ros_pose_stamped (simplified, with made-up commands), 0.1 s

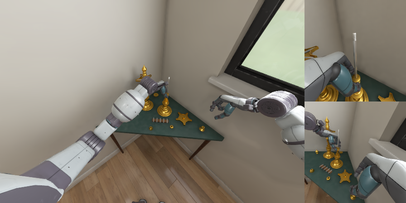R 539 -320 295, -5 28 -96, 98 19 1, 19, tips 22 31 153, 23 85 155, 9 55 93. L 751 -40 215, 4 -48 -87, -100 -7 0, 13, tips 23 -35 153, 24 -80 154, 9 -55 79. Base. Head 6 48. Camera 136 8 804, 67 7 -74, 10 -100 0
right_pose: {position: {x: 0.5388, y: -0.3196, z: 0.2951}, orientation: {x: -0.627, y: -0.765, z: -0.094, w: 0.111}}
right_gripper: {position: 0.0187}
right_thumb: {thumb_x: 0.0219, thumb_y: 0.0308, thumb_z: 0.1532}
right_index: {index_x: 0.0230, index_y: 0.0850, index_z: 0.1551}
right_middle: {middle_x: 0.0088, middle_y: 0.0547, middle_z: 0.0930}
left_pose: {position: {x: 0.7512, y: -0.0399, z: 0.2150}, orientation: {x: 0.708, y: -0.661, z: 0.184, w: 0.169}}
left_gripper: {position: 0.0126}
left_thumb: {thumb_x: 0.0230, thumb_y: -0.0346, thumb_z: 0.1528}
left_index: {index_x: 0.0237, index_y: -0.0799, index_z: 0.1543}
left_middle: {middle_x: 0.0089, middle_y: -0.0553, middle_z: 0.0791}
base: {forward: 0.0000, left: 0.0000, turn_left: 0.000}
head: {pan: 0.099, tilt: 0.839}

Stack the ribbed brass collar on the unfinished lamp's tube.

right_pose: {position: {x: 0.5388, y: -0.3197, z: 0.2949}, orientation: {x: -0.627, y: -0.765, z: -0.094, w: 0.111}}
right_gripper: {position: 0.0183}
right_thumb: {thumb_x: 0.0220, thumb_y: 0.0302, thumb_z: 0.1531}
right_index: {index_x: 0.0231, index_y: 0.0850, index_z: 0.1546}
right_middle: {middle_x: 0.0088, middle_y: 0.0547, middle_z: 0.0931}
left_pose: {position: {x: 0.7511, y: -0.0399, z: 0.2123}, orientation: {x: 0.708, y: -0.660, z: 0.185, w: 0.168}}
left_gripper: {position: 0.0000}
left_thumb: {thumb_x: 0.0235, thumb_y: -0.0371, thumb_z: 0.1523}
left_index: {index_x: 0.0241, index_y: -0.0775, index_z: 0.1538}
left_middle: {middle_x: 0.0089, middle_y: -0.0554, middle_z: 0.0790}
head: {pan: 0.098, tilt: 0.839}
